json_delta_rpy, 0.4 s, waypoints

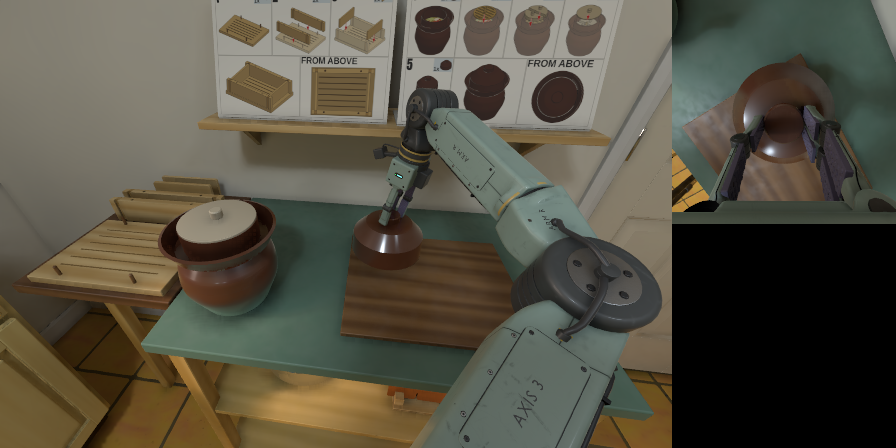R 765 -283 155, 16 13 -98, 62 -78 0, 49. Base. Camera 242 -21 515, 80 -19 -57, -24 -97 0

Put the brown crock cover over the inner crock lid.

{"arm": {"position": {"x": -5.7, "y": 101.7, "z": 103.9}, "rotation": {"roll": -0.2, "pitch": -0.3, "yaw": 0.1}, "grip": 0.33}, "base": {"forward": -0.2, "left": 0.2, "turn_left": 0.0}}
